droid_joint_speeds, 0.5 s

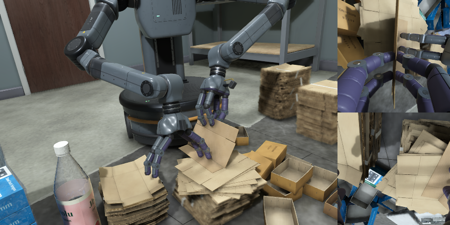R joints 41 35 -59 78 -139 67 107, 672 -149 178, 30 -1 -95, -35 93 -12, 151, tips 22 -108 162, 22 109 162, -22 108 162, -22 -108 162. L joints 78 45 -110 107 -128 38 10, 551 11 257, 39 -36 -85, 24 -85 47, 0, tips 22 10 175, 22 -6 175, -22 -8 175, -22 8 175. Torso joints 143. Camera 1359 -318 636, -91 20 -35, 24 97 -9

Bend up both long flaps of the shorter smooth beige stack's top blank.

[0.03, 0.02, 0.02, -0.01, 0.04, 0.02, -0.04, 0.00, 0.000, 0.000, 0.000, 0.000, -0.004, 0.002, 0.000, 0.000, 0.000, 0.000, 0.000, 0.000, -0.02, -0.01, 0.00, -0.02, -0.03, 0.00, 0.00, 1.00, 0.000, 0.000, 0.000, 0.000, 0.000, 0.000, 0.000, 0.000, 0.000, 0.000, 0.000, 0.000, 0.000]
